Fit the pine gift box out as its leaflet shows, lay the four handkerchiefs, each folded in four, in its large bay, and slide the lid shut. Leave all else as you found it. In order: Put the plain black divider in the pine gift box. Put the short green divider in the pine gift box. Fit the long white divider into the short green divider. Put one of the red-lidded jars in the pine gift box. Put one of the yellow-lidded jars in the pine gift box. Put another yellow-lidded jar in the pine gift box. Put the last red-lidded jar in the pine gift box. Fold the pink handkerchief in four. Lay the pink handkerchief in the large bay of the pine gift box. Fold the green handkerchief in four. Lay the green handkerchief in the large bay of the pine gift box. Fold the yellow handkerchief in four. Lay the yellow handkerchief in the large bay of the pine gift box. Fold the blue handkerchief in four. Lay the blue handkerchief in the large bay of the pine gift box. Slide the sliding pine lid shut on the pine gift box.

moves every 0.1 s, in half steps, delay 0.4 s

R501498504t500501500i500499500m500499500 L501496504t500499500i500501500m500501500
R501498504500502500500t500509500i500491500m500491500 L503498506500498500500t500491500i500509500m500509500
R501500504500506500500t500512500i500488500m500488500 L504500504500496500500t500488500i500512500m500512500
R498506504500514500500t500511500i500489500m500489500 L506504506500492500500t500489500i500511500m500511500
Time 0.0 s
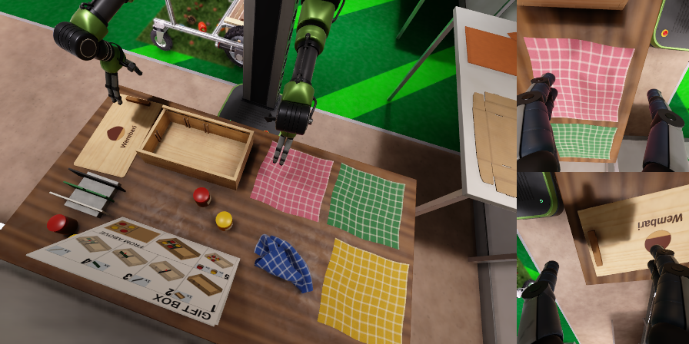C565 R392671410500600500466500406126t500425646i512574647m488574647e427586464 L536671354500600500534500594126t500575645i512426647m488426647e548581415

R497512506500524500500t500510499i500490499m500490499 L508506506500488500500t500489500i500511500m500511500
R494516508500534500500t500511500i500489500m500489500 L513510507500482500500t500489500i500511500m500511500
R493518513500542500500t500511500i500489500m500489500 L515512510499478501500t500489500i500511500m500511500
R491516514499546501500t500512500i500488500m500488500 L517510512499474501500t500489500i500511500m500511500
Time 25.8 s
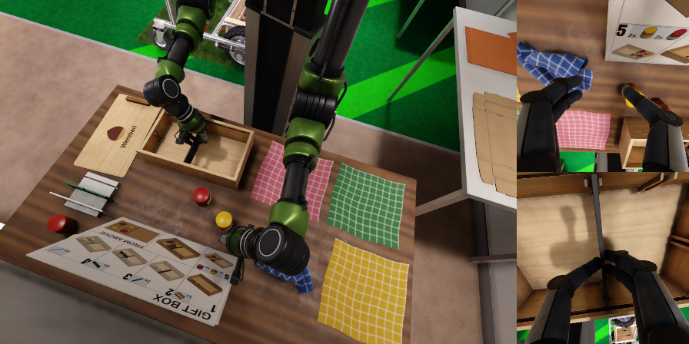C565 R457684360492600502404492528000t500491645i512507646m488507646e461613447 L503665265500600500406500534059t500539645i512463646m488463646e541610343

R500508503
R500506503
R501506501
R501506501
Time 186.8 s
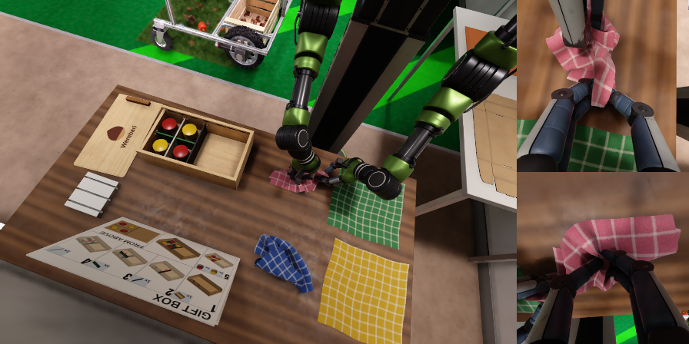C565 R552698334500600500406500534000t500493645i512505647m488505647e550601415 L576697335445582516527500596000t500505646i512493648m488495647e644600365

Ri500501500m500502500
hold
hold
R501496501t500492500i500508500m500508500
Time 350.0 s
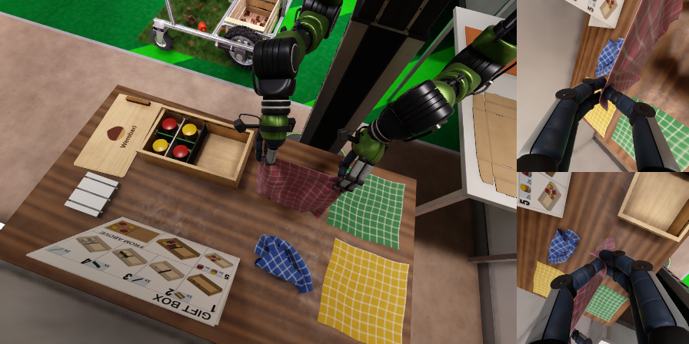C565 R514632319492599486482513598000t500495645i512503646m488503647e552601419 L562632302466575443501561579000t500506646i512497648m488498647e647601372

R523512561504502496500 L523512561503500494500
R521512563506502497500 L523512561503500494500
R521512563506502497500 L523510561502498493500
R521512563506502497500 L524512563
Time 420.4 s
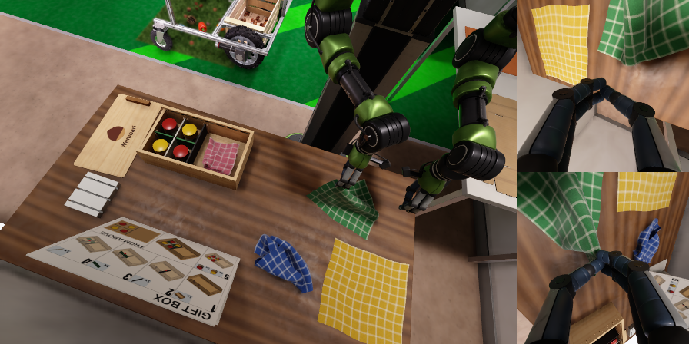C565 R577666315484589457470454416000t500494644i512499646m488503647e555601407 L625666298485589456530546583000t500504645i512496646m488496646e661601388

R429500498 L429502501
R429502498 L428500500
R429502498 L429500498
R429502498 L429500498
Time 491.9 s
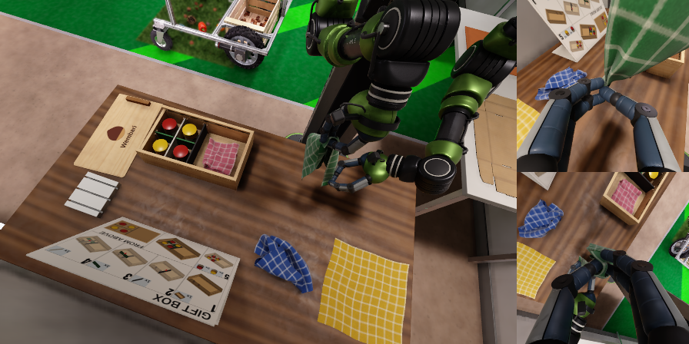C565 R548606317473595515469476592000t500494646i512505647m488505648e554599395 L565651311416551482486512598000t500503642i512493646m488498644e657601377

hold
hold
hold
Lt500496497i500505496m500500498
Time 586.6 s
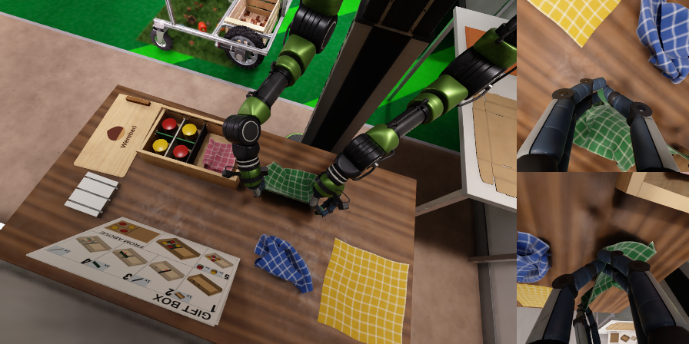C565 R514676314526597501496500600000t500496645i512502647m488504648e545600401 L564677297508594466403500476000t500503646i512496646m488495647e644600367

R491502473 L494500473
R492500477500500500500 L495500477
R495500483 L495500483497498500500
L497500489
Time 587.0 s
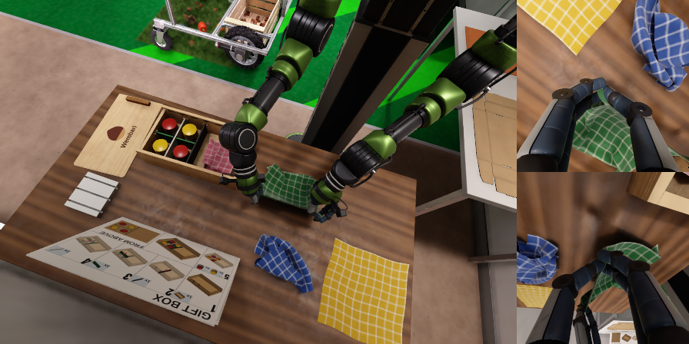C565 R512677309526597501496500600000t500496645i512502647m488504648e542599396 L562678291509593465403500476000t500503646i512496646m488495647e640599364

R499498496 L500500494
L501498499500500500500
hold
hold
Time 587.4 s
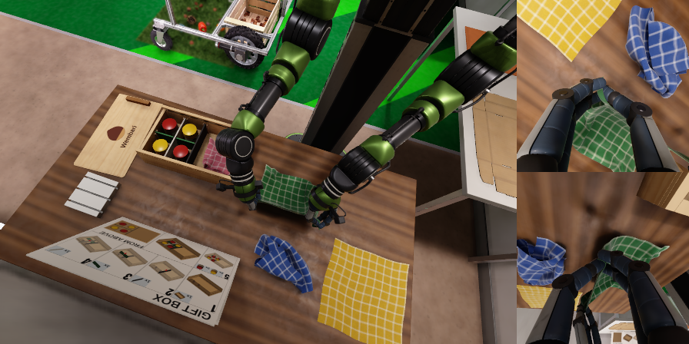C565 R510677305526597501496500600000t500496645i512502647m488504648e539598392 L560678287509593464403500475000t500503646i512496646m488495647e637598361

hold
hold
hold
hold
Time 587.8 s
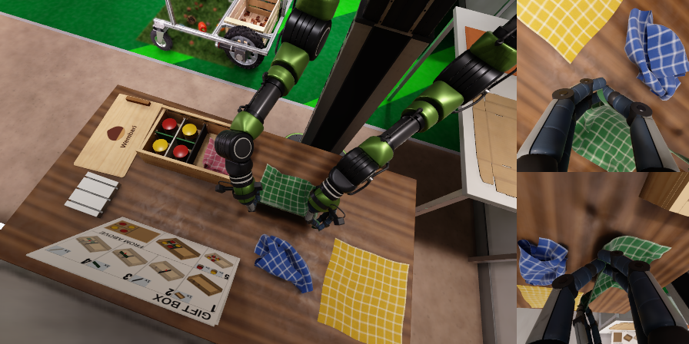C565 R510677304526597501496500600000t500496645i512502647m488504648e539597391 L560678286510593464403500475000t500503646i512496646m488495647e636598361

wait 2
R501498499 L501498499
R499498496 L502498496
R499498490 L499498490
R496500484 L496498484
R495500480 L495498480
R493498479 L495498480500502503500
R499500493497502503500 L497498491
R504498507493502504500 L504498507500504503500
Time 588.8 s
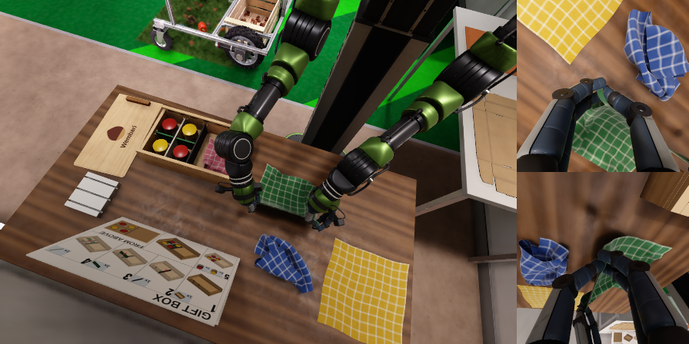C565 R510677303526597501496500600000t500496645i512502647m488504648e538597390 L560678285510593464403500475000t500503646i512496646m488495647e636598360

R511498526490502504500 L511498526498504504500
R515498536489502503500 L515498536
R516500543490502504500 L516500540498502504500
R516502543490502504500 L516502540498502504500
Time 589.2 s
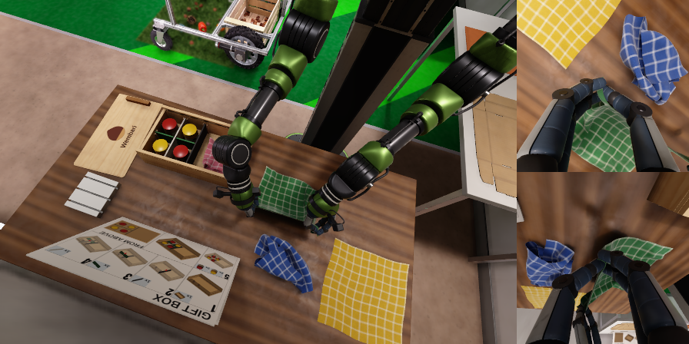C565 R508678300526597501496500600000t500496645i512502647m488504648e537596387 L558678282509593464403500476000t500503646i512496646m488495647e634597358

R516506540490502504500 L517508539500504503500
R515508539490502504500 L516510537500504503500
R515512539489500505500 L516512537500504503500
R515512539489500505500 L515512539500504506500
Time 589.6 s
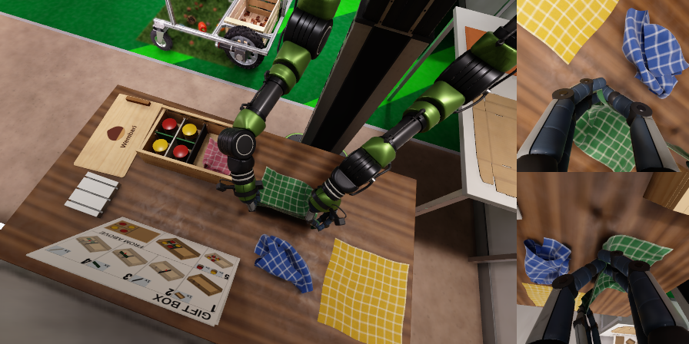C565 R510678305524597495497506600000t500496645i512502647m488504648e541599395 L560678287506593463403498477000t500503646i512496646m488495647e638598362

R515512539490502507500 L516514540
R515512539491502505500 L516514537
R515512536491502505500 L516514534500504503500
R512512533493500504500 L512512530
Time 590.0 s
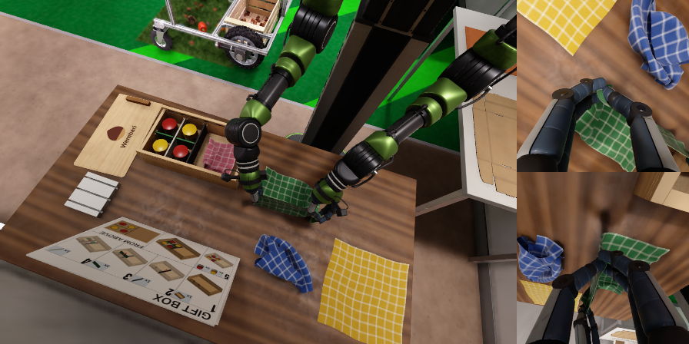C565 R513679311521597489498512599000t500496645i512502647m488504648e546600403 L562680293504593462402496479000t500503646i512496646m488495647e643600366

R509508524493500504500 L509508524
R505506517 L507504516500502503500
R503502509
hold
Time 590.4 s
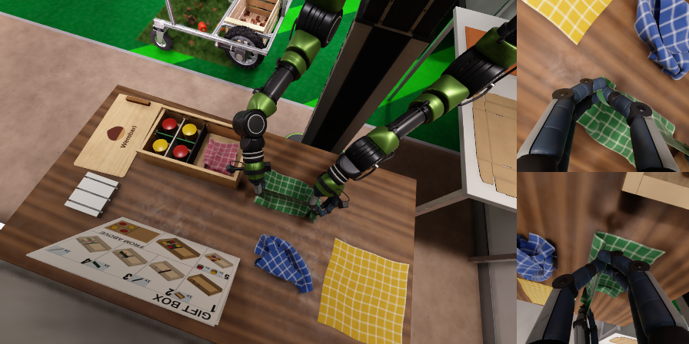C565 R515681317518597484498517599000t500496645i512502647m488504648e551601410 L564682299502593462402494481000t500503646i512496646m488495647e647601369

hold
hold
R503500506 L504500504
R503502509 L504502507
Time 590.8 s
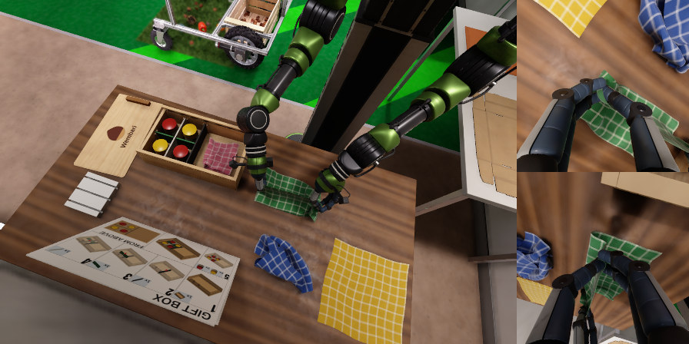C565 R516683320517597481498520598000t500496645i512502647m488504648e553601414 L565683302500593462402493482000t500503646i512496646m488495647e649601371

R505506514 L507506513
R507510519499500501500 L508510517500502503500
R511514526 L509514521
R512516527 L511516526500504503500
R513518531499502501500 L512518527
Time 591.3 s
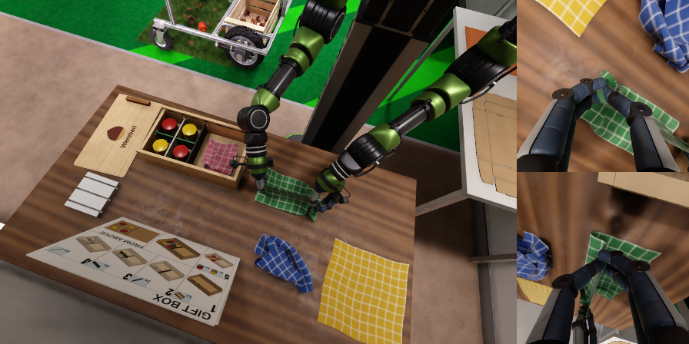C565 R516683320517597481498520598000t500496645i512502647m488504648e553601414 L566684302500593462402493482000t500503646i512496646m488495647e650601371

R513520531 L513518529500504503500
R513520531499500501500 L512518527
R513520531499500501500 L512518527501502504500
R513518531499500501500 L511518526501502504500
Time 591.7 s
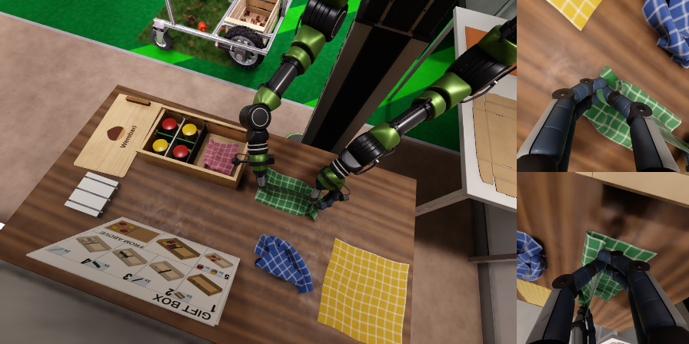C565 R517685324516597480498520598000t500496645i512502647m488504648e555601416 L567686305498593462402491483000t500503646i512496646m488495647e651601373

R512516530 L511516526501504504500
R511516529497500503500 L509514524
R509516527 L511514523
R509516524 L509514521500502500500
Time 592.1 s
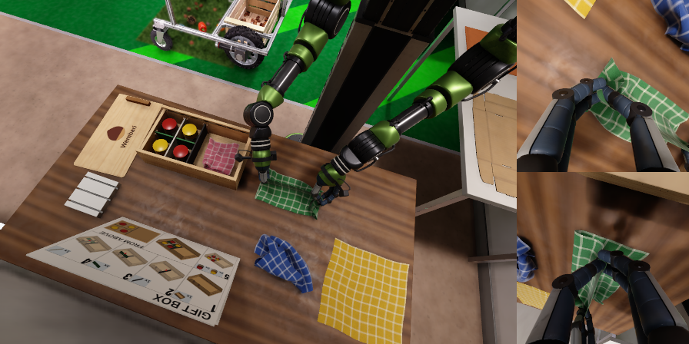C565 R519689329515597479498521598000t500496645i512502647m488504648e557601420 L568689310497593462402490485000t500503646i512496646m488495647e654601374

R509516524497500500500 L509514521500504500500
R509516524 L509514521
R509516524497500500500 L509514521500504503500
R508514523 L508512520
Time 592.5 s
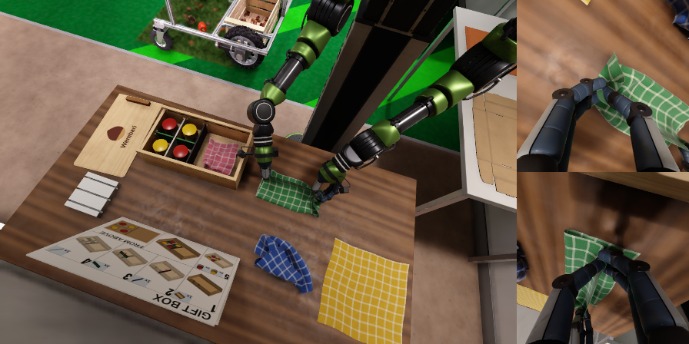C565 R521692333515597478498522597000t500496645i512502647m488504648e560601422 L570691313494593463402489487000t500503646i512496646m488495647e656601376

R508512520499500501500 L505510517
R507508516499500501500 L504508513500502500500
R505506511 L504506510
hold
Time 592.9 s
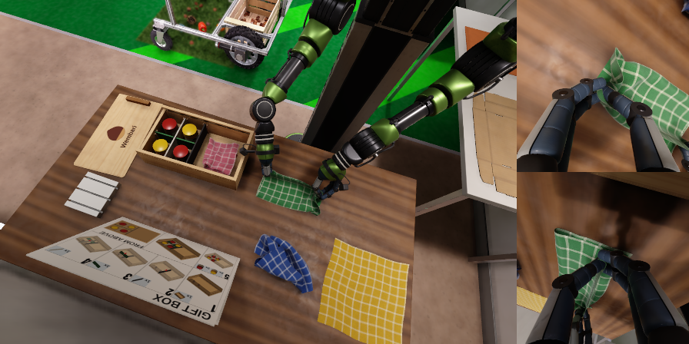C565 R523695337515596477498524597000t500496645i512502647m488504648e561600424 L571694317494593463401489488000t500503646i512496646m488494647e657601376

hold
hold
hold
Rt500516491i500488493m500486492 Lt500484490i500512494m500514493
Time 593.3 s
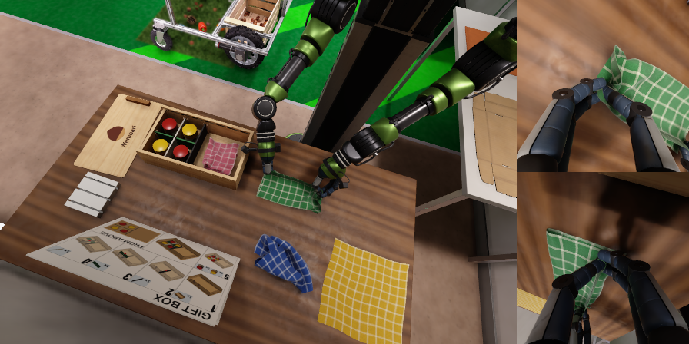C565 R524696339514596476498524597000t500496645i512502647m488504648e563600425 L572696319493593463401488489000t500503646i512496646m488494647e658601377

Rt500501497i500502498m500500497 Lt500499496i500499498m500501497
Rt500484500i500517500m500516499 Lt500517500i500484500m500486499
Rt500478501i500521500m500517499 Lt500522500i500481500m500481500
Rt500476501i500523500m500522500 Lt500523501i500479501m500480501
Rt500488500i500513500m500512500 Lt500512501i500489501m500489501
Rt500496500i500505500 Lt500504500
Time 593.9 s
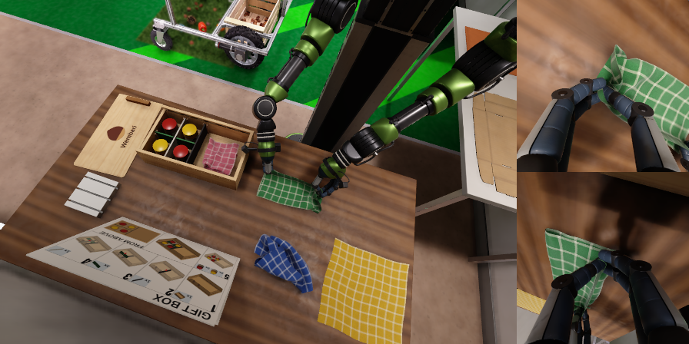C565 R524697340514596476498524597000t500496644i512504646m488505647e563600425 L572696319493593463401488490000t500504644i512495646m488494646e658601377

Rt500501500m500501500
hold
Li500501500
hold
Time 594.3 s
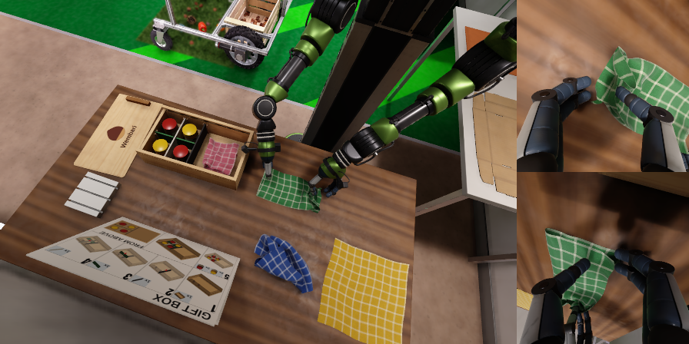C565 R524697340514596476498524597036t500473645i512526646m488525646e563600425 L572696319493593463401488490035t500527645i512475647m488475647e658601377

hold
R501496501t500497500i500503500m500503500 L501496501t500503501i500497500m500497500
R501490501 L501490501
R501480501 L501480501t500503500
R501472501i500501500 L501472501
R500462500 L501464501
R501458499t500495500i500504500m500504500 L500458503t500503500i500496500m500497500
R503456492501496501500i500505500m500505500 L496456504500502500500t500505500i500495500m500495500
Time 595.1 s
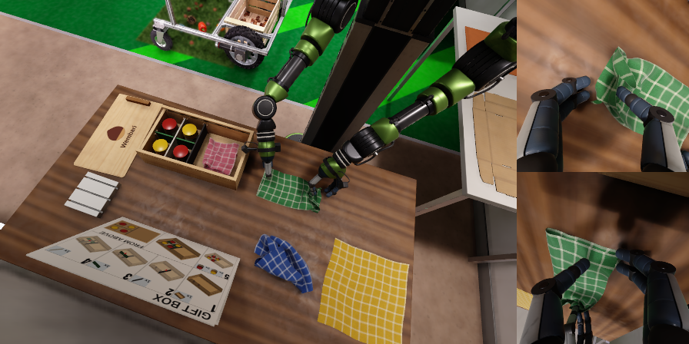C565 R524696340514596476498524597038t500472645i512527647m488527646e563600425 L572696319493593463401488490038t500528646i512473647m488473647e658601377

R506460486501492501500 L493460507500504500500
R505466479506480503500 L488468508500508497500
R505472473510468504500 L487474510502512496500
R506478469513458505500 L483480511500514494500
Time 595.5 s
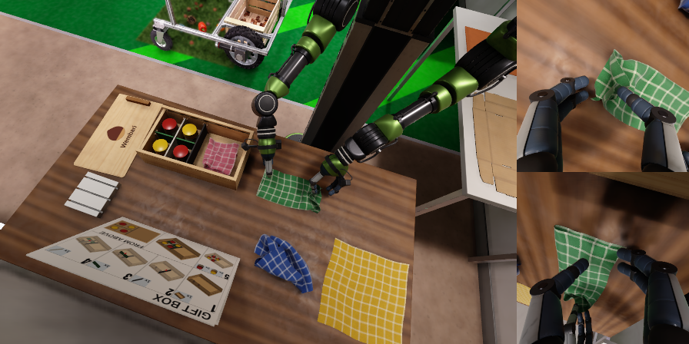C565 R524691339514596476498524597042t500470645i512529647m488529646e565600427 L572690319493593463401488490041t500530645i512471647m488471647e661601378

R509482466514456503500 L481482512502516493500
R509484463514456503500 L478486512502516493500
R509484463515456505500 L480488514503518494500
R512486464514454506500 L478490515503518494500
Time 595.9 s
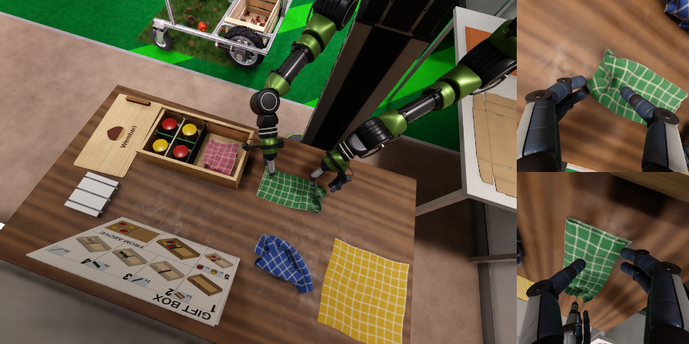C565 R524685337514597480488522597049t500466645i512533647m488533646e563600427 L570685320492593464401489493050t500534645i512467647m488467647e662601379

R515488464514454506500 L478490515503516494500
R519490465513454505500 L476492515502516493500
R519492465513454502500 L474494514502516493500
R523494467513454502500 L473496515502516493500
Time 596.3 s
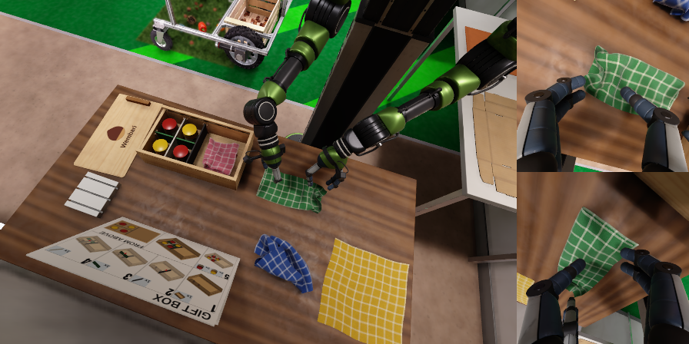C565 R526683331515598492464513592050t500466645i512533647m488533646e557601419 L567682322493593465400493502050t500534645i512467647m488467647e661601378

R525496465513454502500 L470496515503516492500
R529498467513454502500 L470498515503516492500
R531500465513454502500 L470500515503516492500
R532502467513454502500 L470502515504516493500
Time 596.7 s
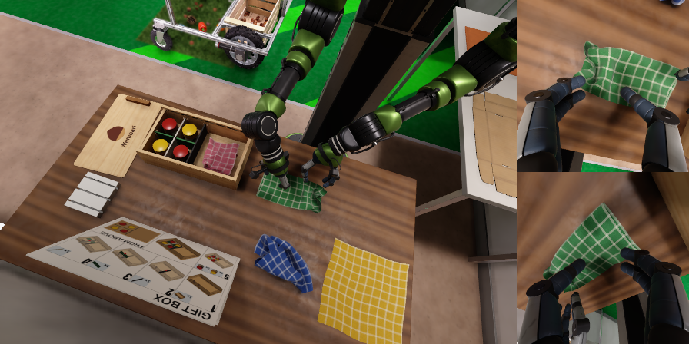C565 R528681325513599503440505580050t500466645i512533647m488533646e551601409 L563681324493594467401497512050t500534645i512467647m488467647e658601377

R530502468513456502500 L470502515504516493500
R529500472513460502500 L470500515504514493500
R526500475510464502500 L474500514502512493500
R520500481507472502500 L479500509502510496500
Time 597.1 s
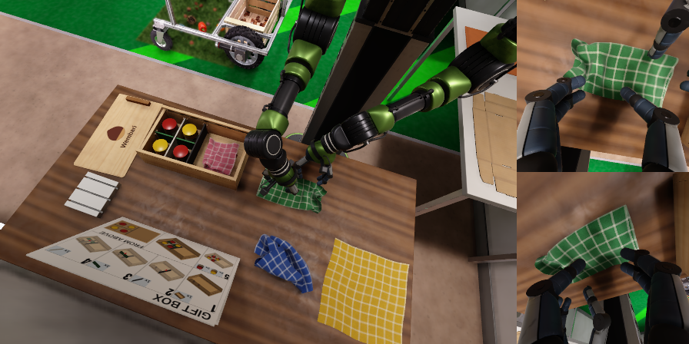C565 R532681319509599514421499562050t500466645i512533647m488533646e546600398 L558681327495595469402501521050t500534645i512467647m488467647e653601374

R514498486504480502500 L487500507502506496500
R509498495
hold
hold
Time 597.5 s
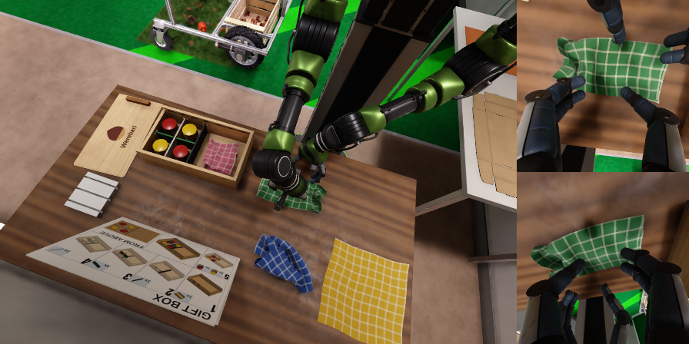C565 R537682314504597523409494541050t500466645i512533647m488533646e544597386 L553681329496596471404505529050t500534645i512467647m488467647e647601372

hold
R503502500 L501502501
R507506499 L501508501
R513514499501500499500 L501516501
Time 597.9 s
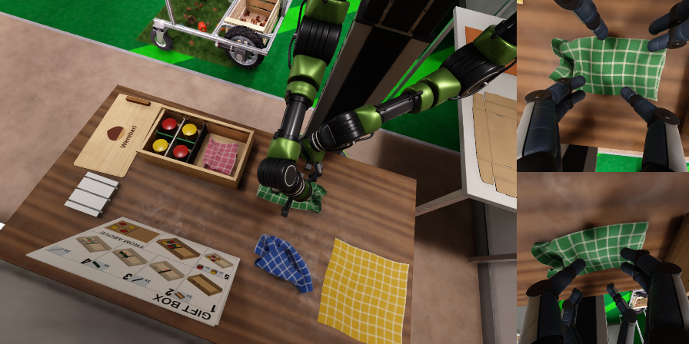C565 R538682313501597525406493533050t500466645i512533647m488533646e544595382 L551681329497596472405507532050t500534645i512467647m488467647e645601371

R520522498 L503522503
R524530496 L504530502500502500500
R527536496 L504536502
R526538498 L504538502
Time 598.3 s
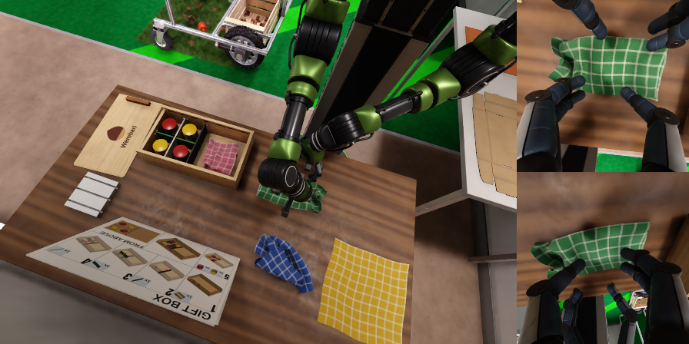C565 R539682312501597525406493533050t500466645i512533647m488533646e544595382 L551682330497596472405507532050t500534645i512467647m488467647e645600371

R520536498 L503538503
R513534499 L503536503
R508534500 L503534503
R504530502 L501530501
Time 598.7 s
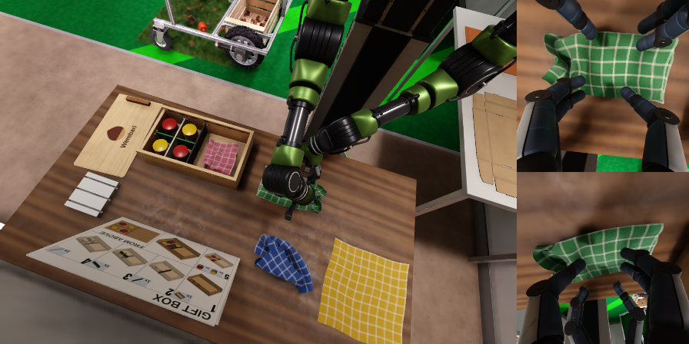C565 R543688312502597526406493532050t500466645i512533647m488533646e544594379 L551688330497596472406507532050t500534645i512467647m488467647e644600371

R503526503 L501526501
R501520501 L501520501
R501512501 L501514501
R501506501
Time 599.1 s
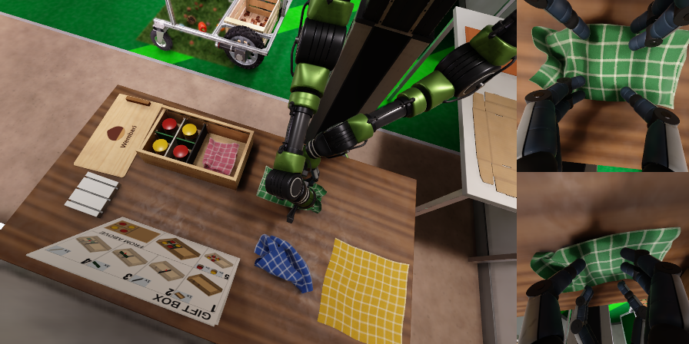C565 R545694311502597526406493533050t500466645i512533647m488533646e544592374 L551694330497596472406507533050t500534645i512467647m488467647e641600370

hold
hold
hold
hold
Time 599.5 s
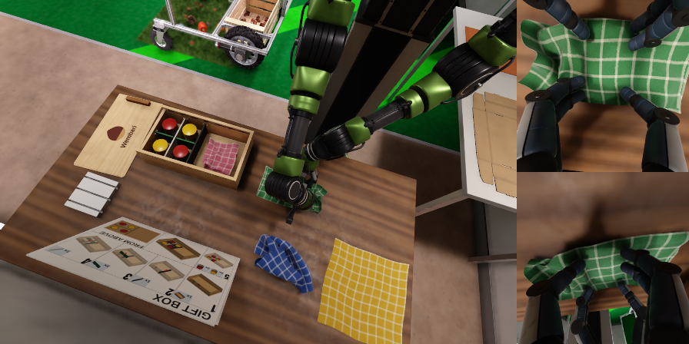C565 R545697311502597525406493533050t500466645i512533647m488533646e543590370 L551697330497596472406507532050t500534645i512467647m488467647e639599369

R503500503 L501500501
L501502501
hold
R501500501 L500504500
hold
R501500501 L501504499
L503504500
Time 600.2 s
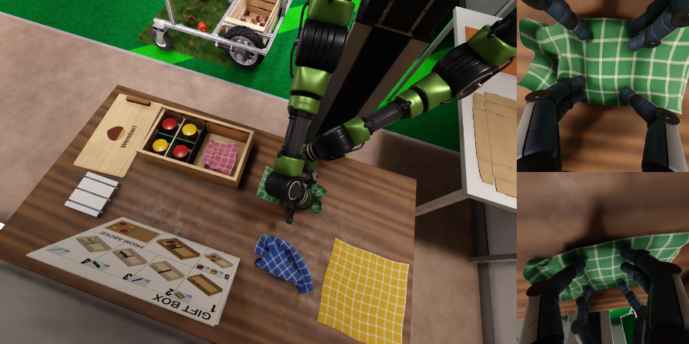C565 R545698311502597525406493533050t500466645i512533647m488533646e543590370 L551698330497596472406507533050t500534645i512467647m488467647e638599369

R501502504
L501502501
L501504501
R501498501
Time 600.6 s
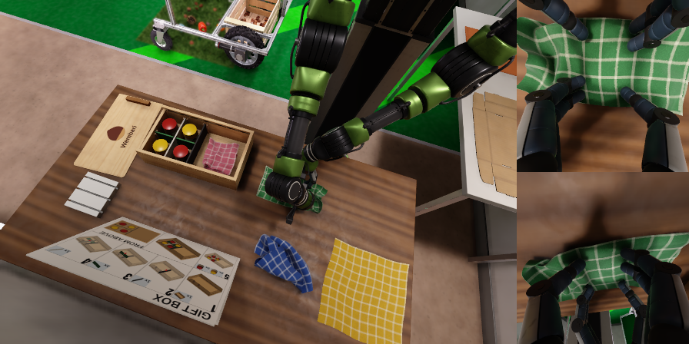C565 R545698311502597525406493533050t500466645i512533647m488533646e543590370 L551698329497596472406507533050t500534645i512467647m488467647e638599368

hold
hold
L503502500
R501500501
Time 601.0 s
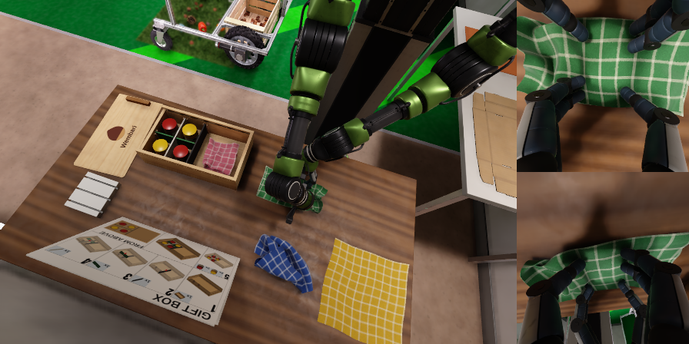C565 R545698312502597525406493533050t500466645i512533647m488533646e543589369 L551699329497596472406506533049t500534645i512467647m488467647e637599368

hold
Lt500502501
R500500503
L503504500
R500502503
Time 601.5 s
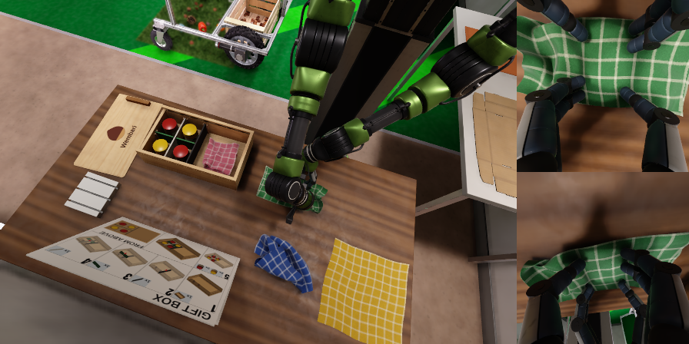C565 R545698312502597525406493533050t500466645i512533647m488533646e543589369 L551699329497596472406506533049t500533645i512467647m488467647e637599368

hold
R501500501
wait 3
L503502500t500503501
R501502501
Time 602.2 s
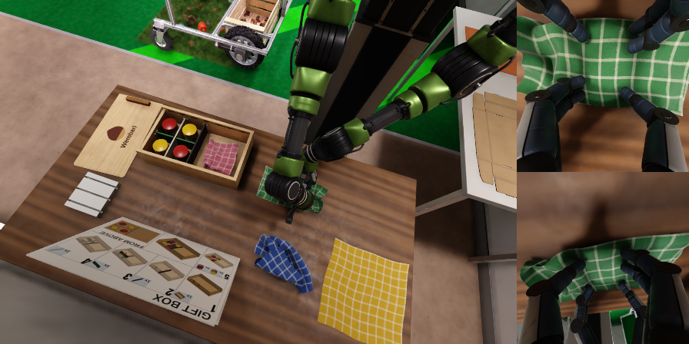C565 R545699312502597525406493533049t500466645i512533647m488533646e543589369 L551699329496596472406506533049t500533645i512467647m488467647e637599368

hold
Rt500499501
R500500503 L501504501
Rt500498501
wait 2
Lt500503500
R500502503500500500500t500498500 L503502500500500500500
